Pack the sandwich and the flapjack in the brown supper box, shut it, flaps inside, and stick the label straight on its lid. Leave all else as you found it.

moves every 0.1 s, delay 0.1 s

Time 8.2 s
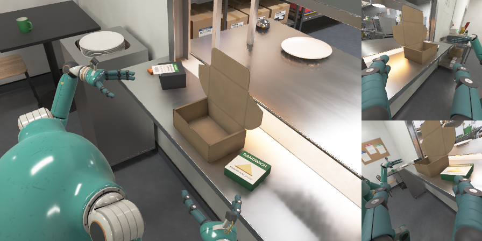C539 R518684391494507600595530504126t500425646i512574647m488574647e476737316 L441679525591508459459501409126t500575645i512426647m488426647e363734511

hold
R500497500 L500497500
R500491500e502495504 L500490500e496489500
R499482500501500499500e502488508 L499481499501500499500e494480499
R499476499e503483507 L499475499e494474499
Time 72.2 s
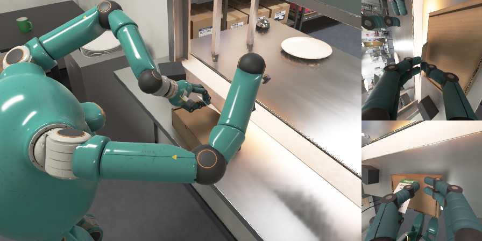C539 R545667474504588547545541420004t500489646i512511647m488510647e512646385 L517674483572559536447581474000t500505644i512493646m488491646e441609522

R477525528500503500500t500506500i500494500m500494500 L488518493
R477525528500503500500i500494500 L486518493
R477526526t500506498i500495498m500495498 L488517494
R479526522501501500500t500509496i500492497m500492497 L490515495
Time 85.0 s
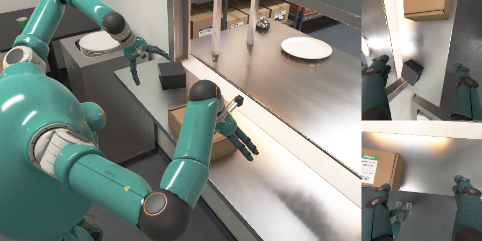C539 R535662426539586531562500422126t500425646i512574647m488574647e490629338 L472662527546586523423551462126t500576645i512426646m488426647e389601563

hold
hold
hold
hold
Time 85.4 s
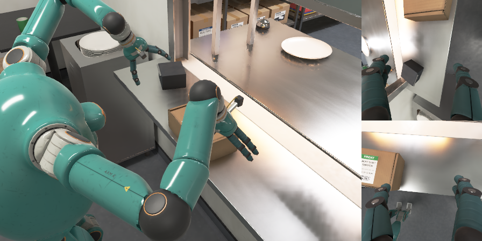C539 R535662426539586531562500422126t500425646i512574647m488574647e490629338 L472662527546586523423551462126t500576645i512426646m488426647e389601563

hold
hold
hold
hold
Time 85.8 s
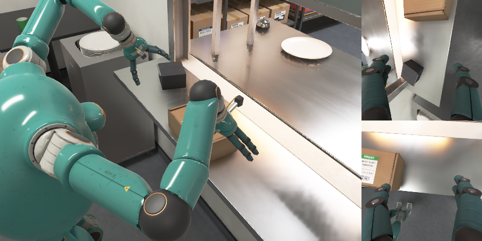C539 R535662426539586531562500422126t500425646i512574647m488574647e490629338 L472662527546586523423551462126t500576645i512426646m488426647e389601563

done
